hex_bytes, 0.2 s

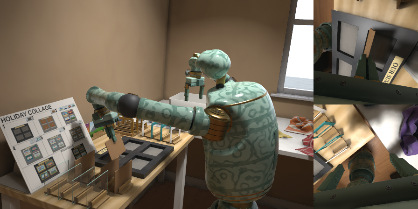R 234 369 1694, 1 100 0, 76 0 65, 110. L -171 495 1293, 39 92 -11, -84 40 37, 3. Base. Camera 605, 1 24 97, 100 -6 0

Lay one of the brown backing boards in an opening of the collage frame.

8008008008008008000007928168128407F67F8FFF800800800
